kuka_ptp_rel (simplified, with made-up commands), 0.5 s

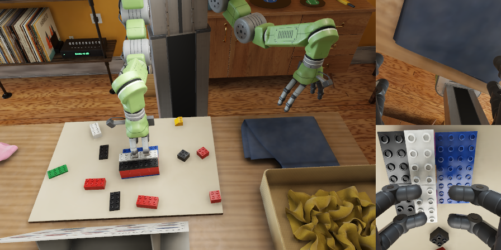R joints 9 -22 68 64 124 142 -58, 459 -255 87, 0 0 -100, -99 12 0, 27, tips 19 -25 130, 18 18 127, -18 18 127, -18 -22 131. L joints 21 -29 84 60 115 154 -164, 427 327 143, 0 0 -100, 20 -98 0, 126, tips 18 74 147, 18 -74 147, -18 -74 147, -18 74 147. Torso joints 727. Base. Camera 1119 -237 824, -69 15 -71, 23 97 -2

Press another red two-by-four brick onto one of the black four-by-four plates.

R: PTP_REL {A1 11.34, A2 15.53, A3 -6.19, A4 -11.18, A5 2.81, A6 -4.10, A7 -5.59}
R: GRIP(40.5)
R: SET_thumb({thumb_x 0.0, thumb_y -9.9, thumb_z 3.9})
R: SET_index({index_x 0.0, index_y 18.4, index_z 7.7})
R: SET_middle({middle_x 0.0, middle_y 19.3, middle_z 7.7})
R: SET_ring({ring_x 0.0, ring_y -16.8, ring_z 5.1})
L: PTP_REL {A1 0.06, A2 -0.03, A3 -0.03, A4 0.06, A5 0.05, A6 -0.03, A7 -0.02}
